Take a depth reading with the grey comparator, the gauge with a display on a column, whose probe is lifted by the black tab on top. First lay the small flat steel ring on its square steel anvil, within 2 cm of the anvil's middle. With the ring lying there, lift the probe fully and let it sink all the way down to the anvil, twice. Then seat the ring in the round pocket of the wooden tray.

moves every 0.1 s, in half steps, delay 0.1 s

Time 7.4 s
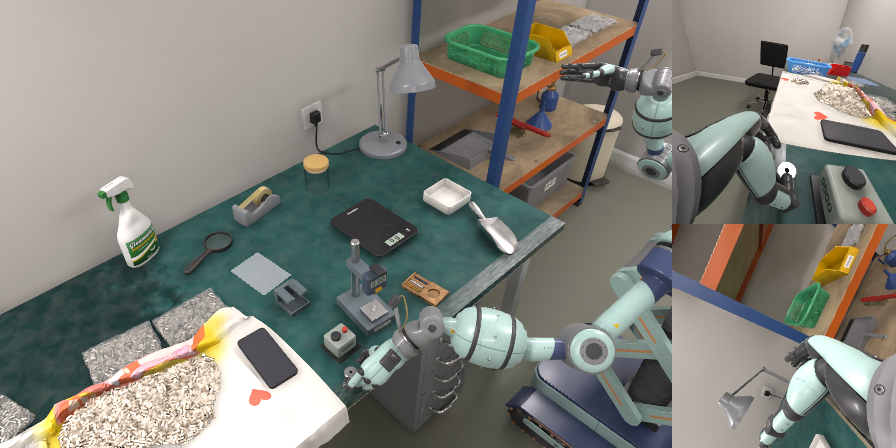C540 R663670609400497494494525597096t515488623i521606624m504606625r487607622e743741597 L499760430443576532549500587026t516481606i516425608m506457574r490459566e622733420

L501510498
L500510500
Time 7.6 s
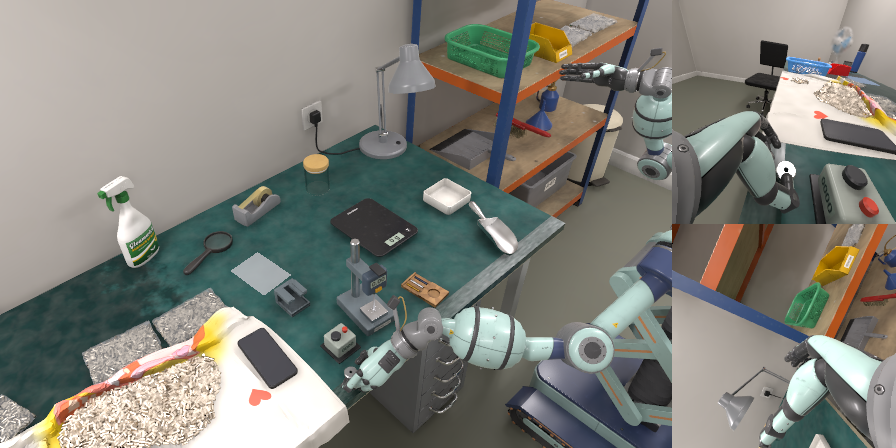C540 R663670609400497494494525597096t515488623i521606624m504606625r487607622e743741597 L498761430443576532550500587026t516481606i516425608m506457574r490459566e621733421

L500508500
L500508500
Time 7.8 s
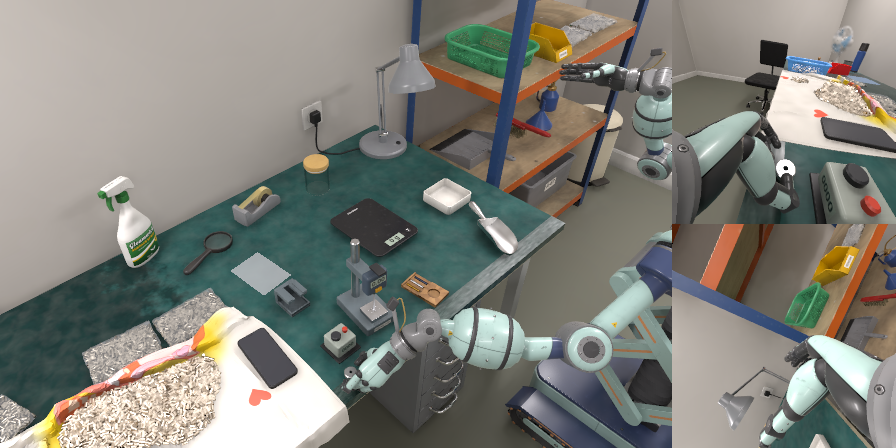C540 R663670609400497494494525597096t515488623i521606624m504606625r487607622e743741597 L498763430443576533550500587026t516481606i516425608m506457574r490459566e621733422

L501510498
L501510498
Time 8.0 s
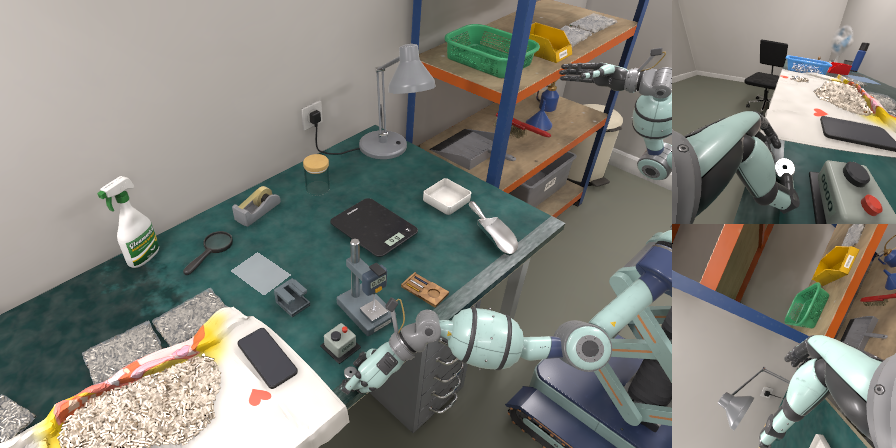C540 R663670609400497494494525597096t515488623i521606624m504606625r487607622e743741597 L498764430443576533550500587026t516481606i516425608m506457574r490459566e621733422

L501510498
L500510500
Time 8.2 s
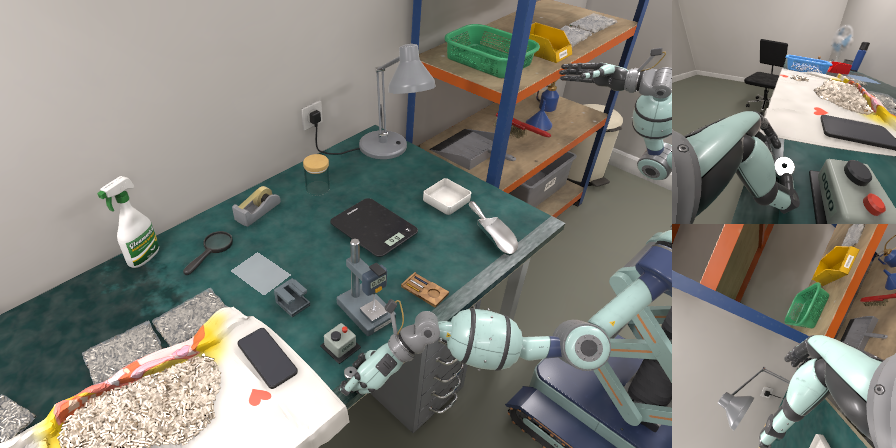C540 R663670609400497494494525597096t515488623i521606624m504606625r487607622e743741597 L497765430443576533550500587026t516481606i516425608m506457574r490459566e620733423

L504498499
hold
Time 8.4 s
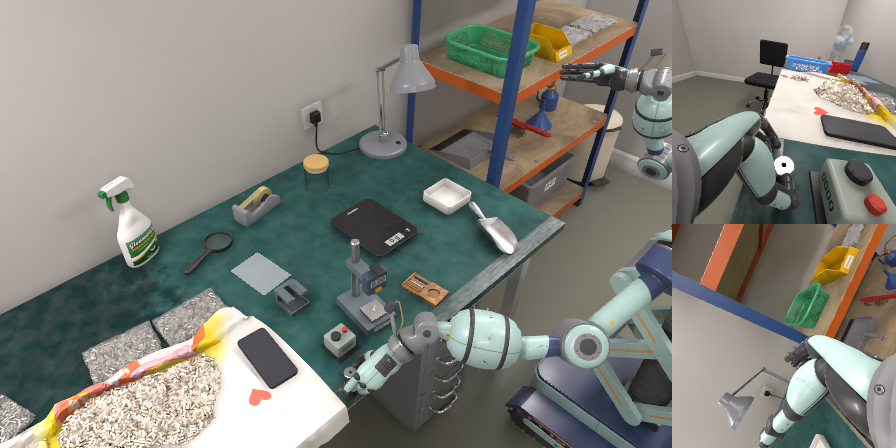C540 R664670609400496494494525597096t515488623i521606624m504606625r487607622e743741597 L497765430443576532549500587026t516482606i516425608m506457574r490460566e620733424

hold
hold
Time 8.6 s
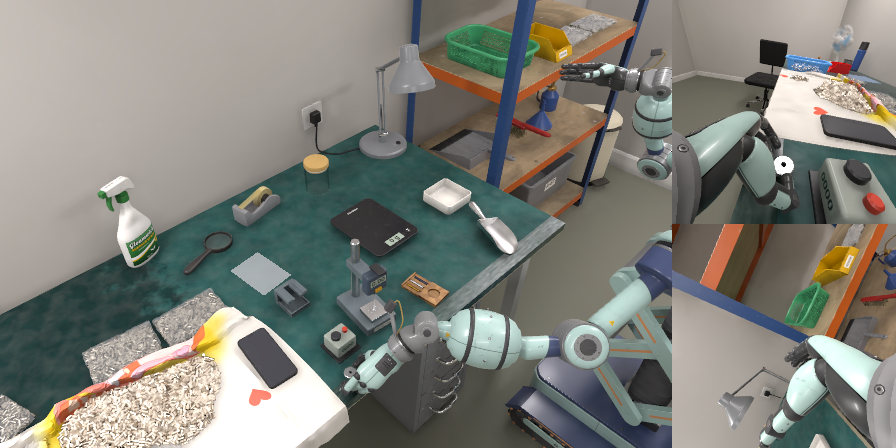C540 R663670609400497494494525597096t515488623i521606624m504606625r487607622e743741597 L497765431443576532550500587026t516482606i516425608m506457574r490460566e620733424

L505498497
hold
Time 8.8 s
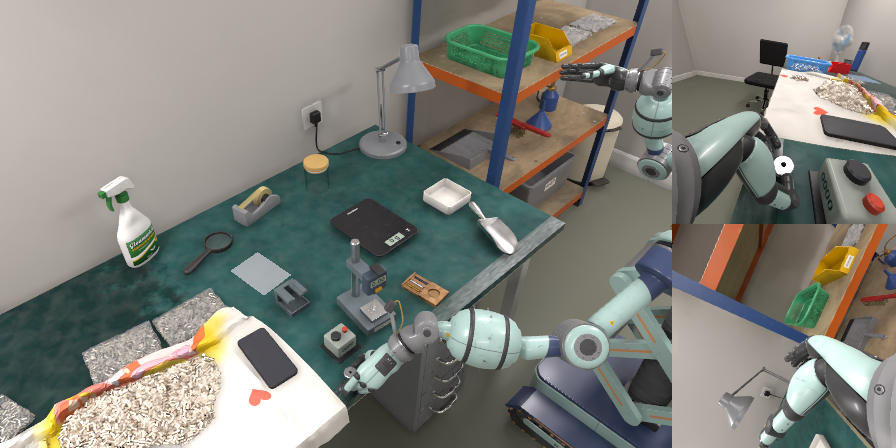C540 R663670609400496494494525597096t515488623i521606624m504606625r487607622e743741597 L497765431443576532550500587026t516482606i516425608m506457574r490460566e620733424

hold
Lt501496500i501504500
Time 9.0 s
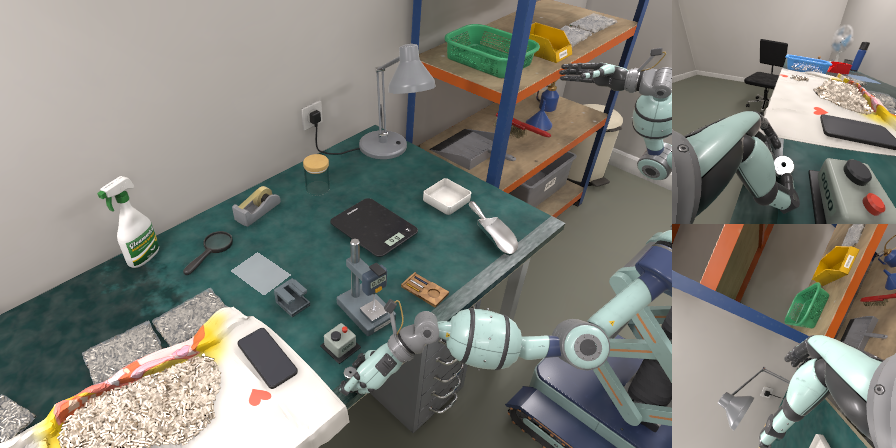C540 R663670609400497494494525597096t515488623i521606624m504606625r487607622e743741597 L497765431443576532550500587026t516482606i516425608m506457574r490460566e620733424

L506498500t501495500i501505500
Li501505500
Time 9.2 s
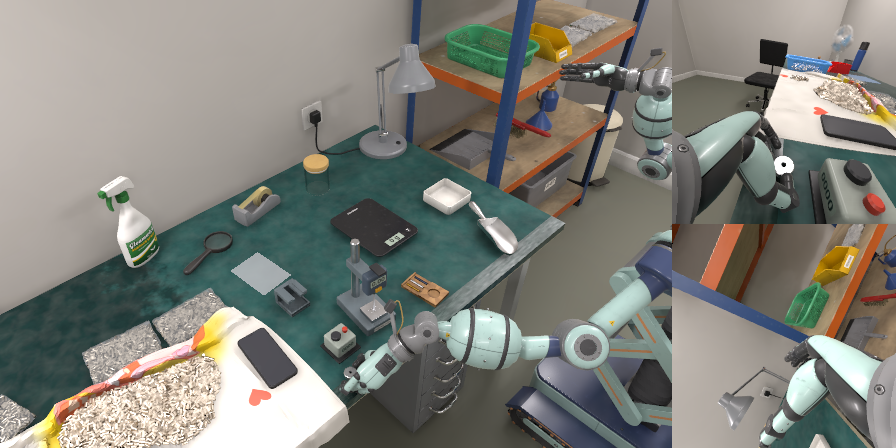C540 R663670609400497494494525597096t515488623i521606624m504606625r487607622e743741597 L497765431443576532550500587023t516480607i517426608m506457574r490460566e620733424

L506500500i500505500
Li500505500
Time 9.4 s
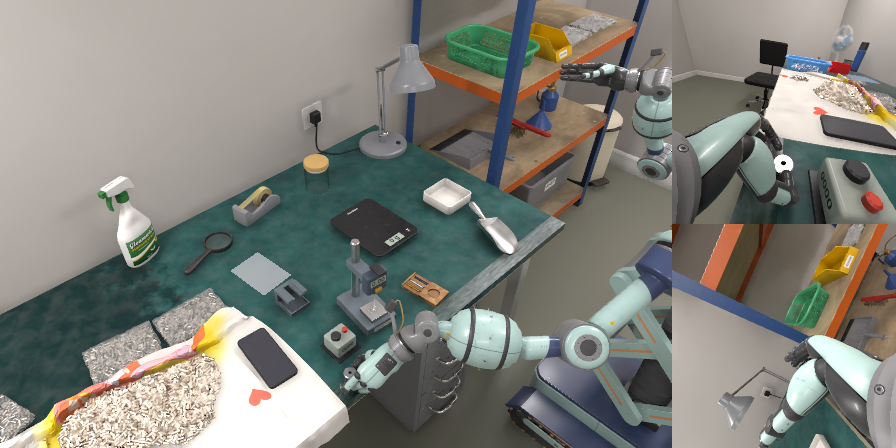C540 R663670609400497494494525597096t515488623i521606624m504606625r487607622e743741597 L497765431443576532550500587019t517477607i517430608m506457574r490460566e620733423

Lt500499500i500505500
Lt500497500i500505500
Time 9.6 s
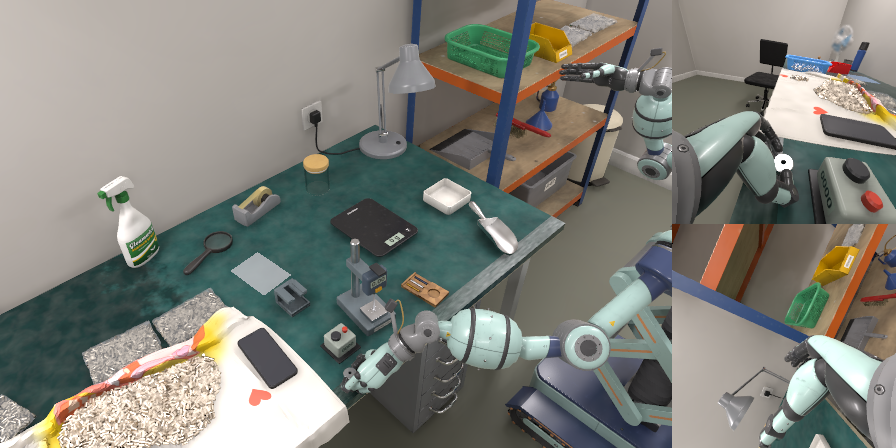C540 R663670609400497494494525597096t515488623i521606624m504606625r487607622e743741597 L497765431443576532549500587017t517476607i517433608m506457574r490460566e621733423

Lt500496500i500505500
Lt500499500i500501500
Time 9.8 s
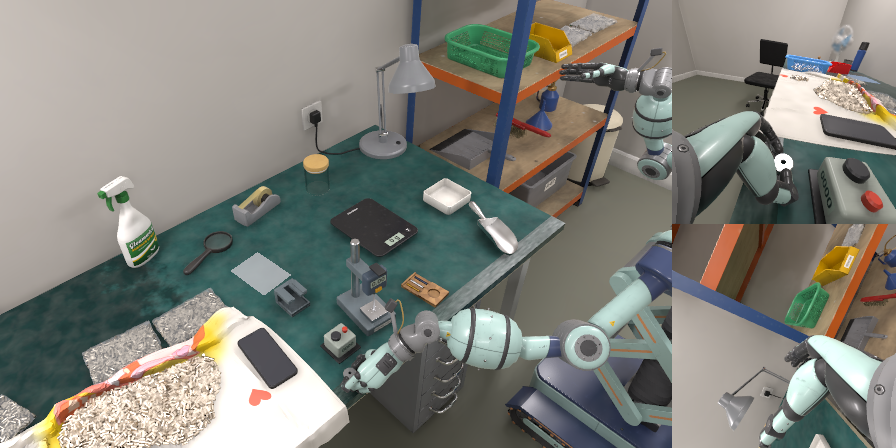C540 R663670609400497494494525597096t515488623i521606624m504606625r487607622e743741597 L497765431443576532550500587015t517475607i517435608m506457574r490460566e621733423

Lt500498498i501503498m500500499r500500499
Lt500495498i501505497m500500497r500500497
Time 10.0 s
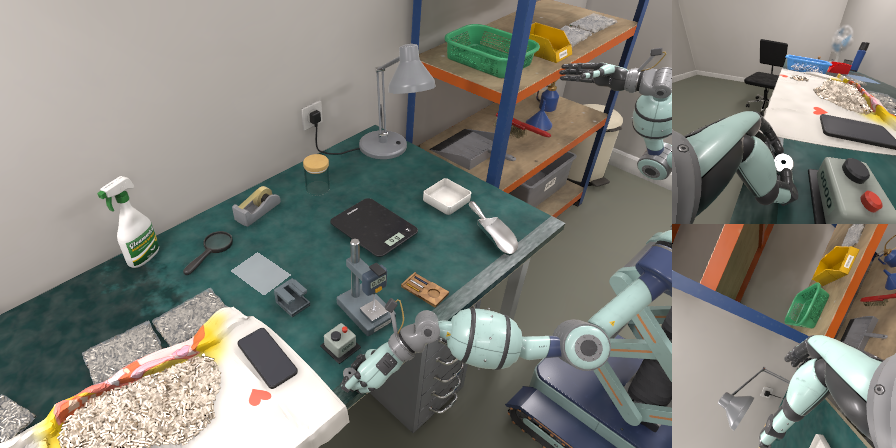C540 R663670609400496494494525597096t515488623i521606624m504606625r487607622e743741597 L497765431443576533550500587015t517475607i517435608m506457574r490460566e621733423

Lt500494498i501506497
L508488501t500496498m500500497r500500497
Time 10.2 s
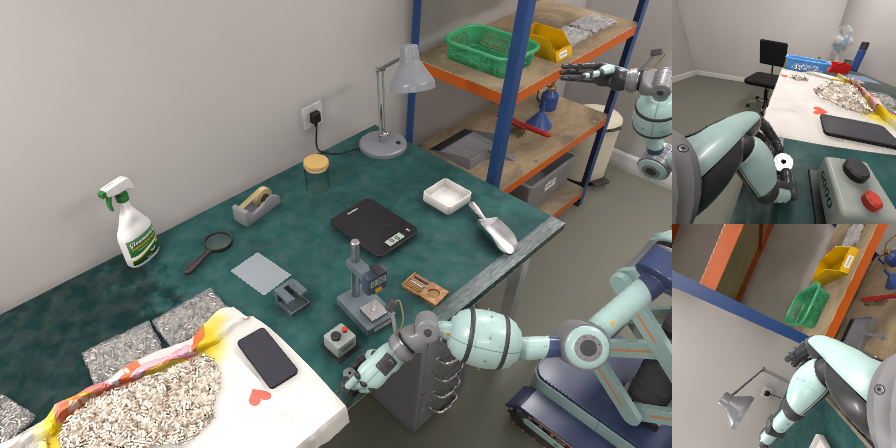C540 R663670609400497494494525597096t515488623i521606624m504606625r487607622e743741597 L497765431443576532550500587014t517475607i518435608m506457572r490459564e621733423

L514468503500498500500t500498498i501504498m500500497r500500497
L532456513500494500500t499499498m500500497
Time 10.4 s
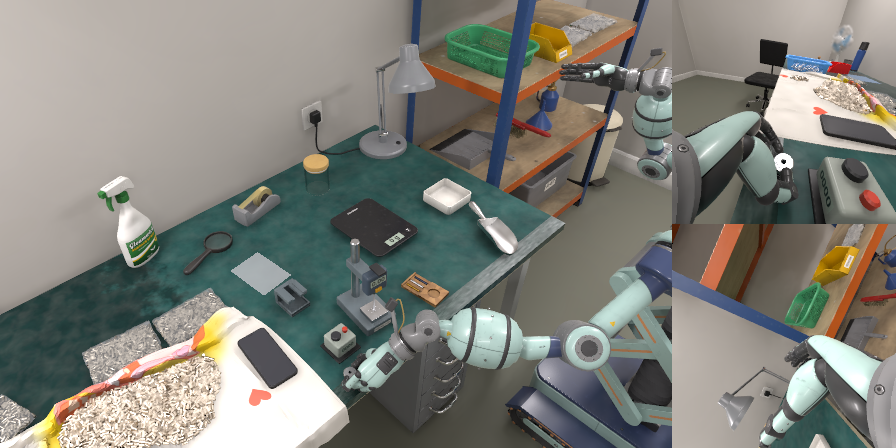C540 R663670609400497494494525597096t515488623i521606624m504606625r487607622e743741597 L498763431443576532549500587014t518475607i517435608m506457571r490459563e621734423

L554460529500492500500m500500497r500500497
L566470548500490500500t499498499m500500497r500499498
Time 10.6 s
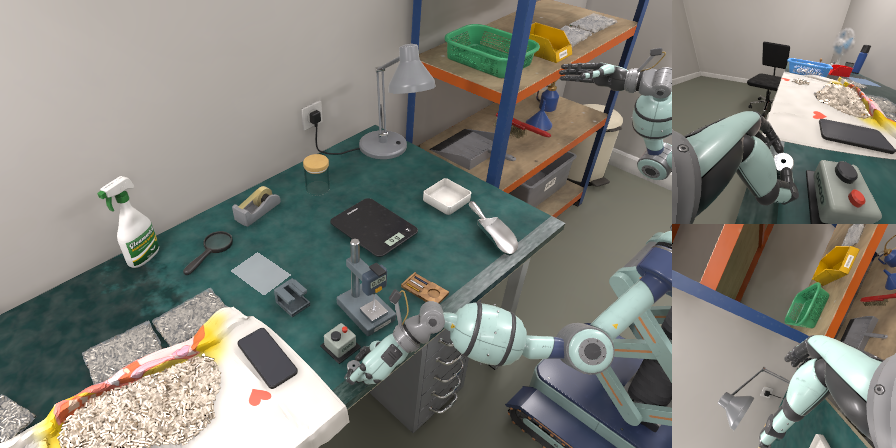C540 R663670609400497494494525597096t515488623i521606624m504606625r487607622e743741597 L501759433443576531547500588014t517475607i518434608m506457569r490459561e622734421

L566474562502488501500t500497499r500499498e509526516
L560476573502486501500i500505498m500499498r500499498e499520529
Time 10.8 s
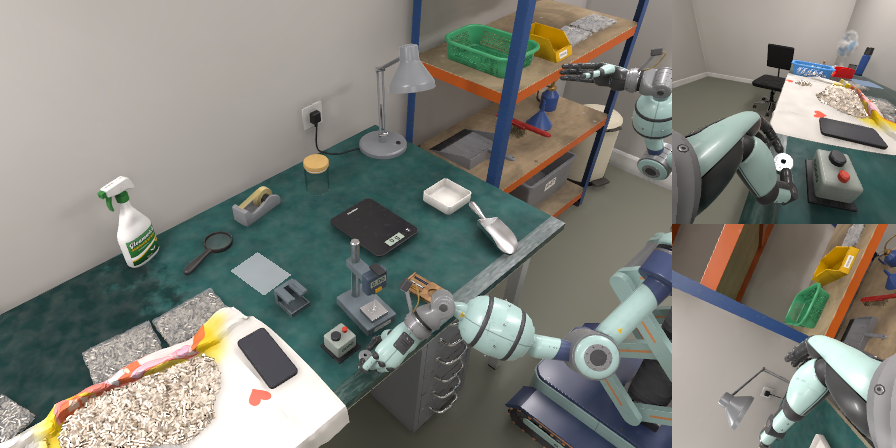C540 R663670609400496494494525597096t515488623i521606624m504606625r487607622e743741597 L508756439441576528544500590014t517475607i518434608m506457567r490459559e625737420

L554478579500488500500t500496498i501506498m500499498e489516540
L545476580500490500500t500495497m500499498r500499498e481512551
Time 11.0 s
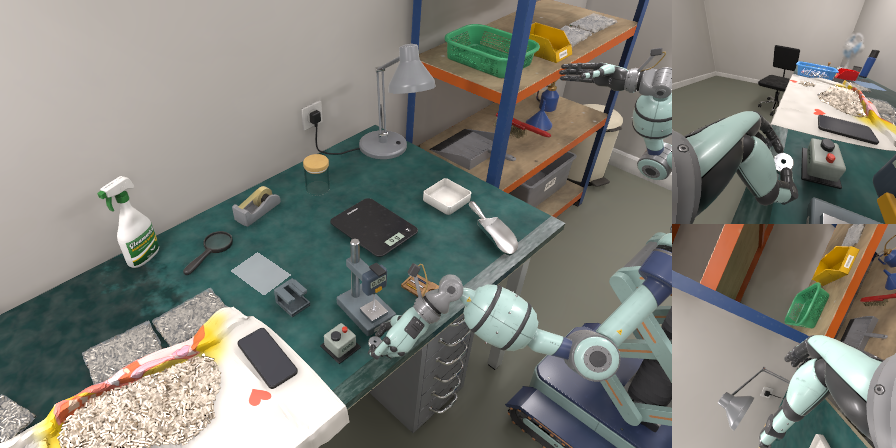C540 R663670609400497494494525597096t515488623i521606624m504606625r487607622e743741597 L514753446440575526539500592014t518475607i517434608m506456566r490458558e626740421

L538478580500490500500i501507497m500499498e476510559
L528482568500492500500e474504559
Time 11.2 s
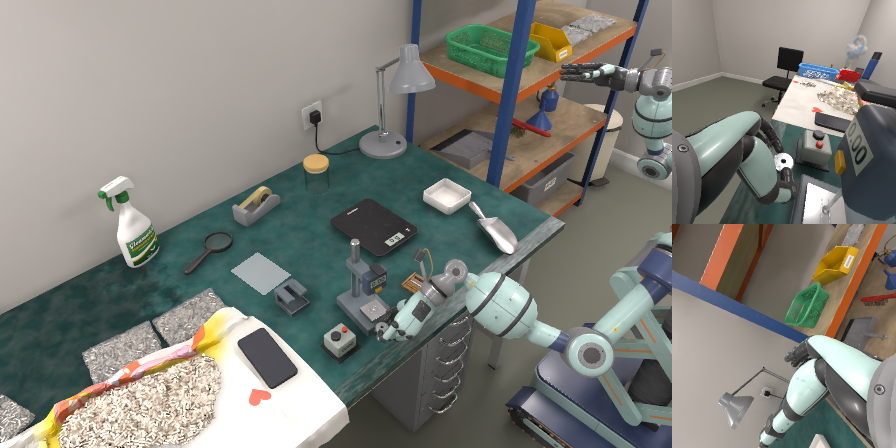C540 R663670609400497494494525597096t515488623i521606624m504606625r487607622e743741597 L518751455439576523536500593014t518474607i518434608m506455564r490458557e626741425

L520488553501494498500m500500499e478502552
L511490531t499497498i501506497r499499499e483498539
